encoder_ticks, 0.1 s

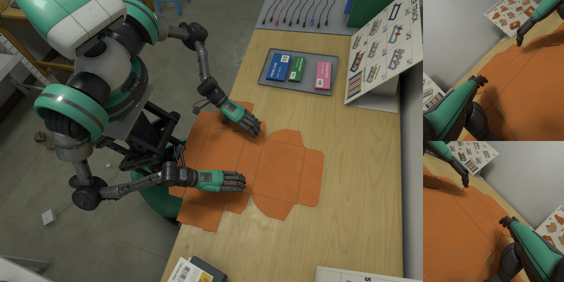R joints 0 30 -7 126 26 -59 5, 476 -186 17, 23 8 -97, 91 33 25, 96, tips 14 -36 106, 21 130 107, 4 130 109, -13 130 105, -31 125 83. L joints 39 44 -60 123 11 -61 53, 474 53 16, 22 -9 -97, -91 34 -24, 96, tips 15 36 106, 21 -130 107, 4 -130 108, -13 -131 105, -31 -124 85. Torso joints 232. Base. Camera 668 -473 889, -28 44 -85, 94 31 -15
2050,2392,1965,3478,2348,1381,2100,96,14,-36,106,21,130,107,4,130,109,-13,130,105,-31,125,83,2496,2553,1365,3443,2175,1353,2647,96,15,36,106,21,-130,107,4,-130,108,-13,-131,105,-31,-124,85,232,0,0,2048

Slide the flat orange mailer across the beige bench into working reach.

2040,2387,1966,3478,2339,1396,2102,96,18,-36,107,21,130,107,4,131,109,-13,130,105,-31,125,83,2486,2559,1363,3443,2155,1367,2655,96,16,36,107,21,-130,107,4,-129,109,-13,-131,104,-31,-124,84,231,0,0,2048
